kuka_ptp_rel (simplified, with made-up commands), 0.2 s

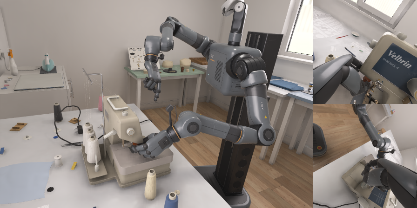R joints 114 33 -92 96 116 -49 -44, 516 145 1000, 41 -12 -91, -42 86 -30, 0, tips 35 77 95, 30 110 121, 6 40 65, -13 38 60. L joints -11 30 8 117 24 -49 90, 571 401 863, 66 -55 -51, -53 -82 21, 6, tips 15 -30 123, 25 -60 125, 6 -45 63, -14 -43 56. Torso joints 595. Base. Camera 605 1051 1312, -14 -91 -38, -99 12 6

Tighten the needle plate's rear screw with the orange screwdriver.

R: PTP_REL {A1 0.02, A2 -0.14, A3 0.01, A4 -0.13, A5 0.00, A6 -0.05, A7 0.02}
L: PTP_REL {A1 -0.20, A2 2.46, A3 0.25, A4 -0.71, A5 4.53, A6 1.35, A7 -2.31}
L: GRIP(0.0)
